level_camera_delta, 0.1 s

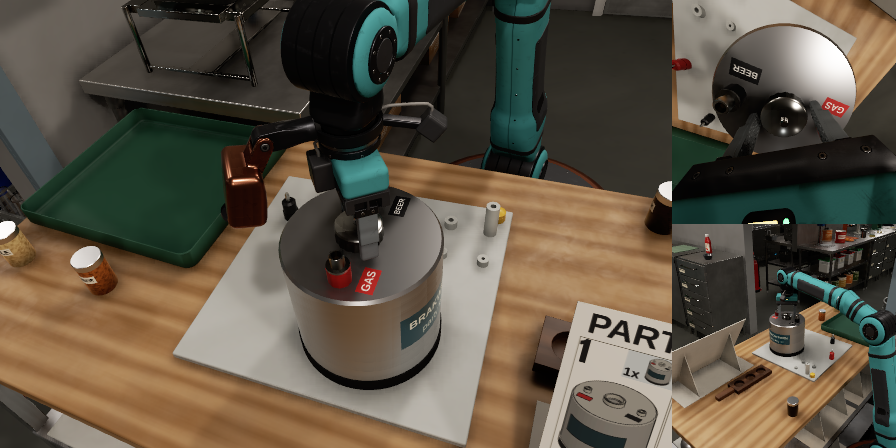R -21 432 435, 0 100 0, 25 0 -97, 70. Base. Camera 652, -8 70 71, 99 11 0

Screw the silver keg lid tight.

R499500500500430500500 B500500500
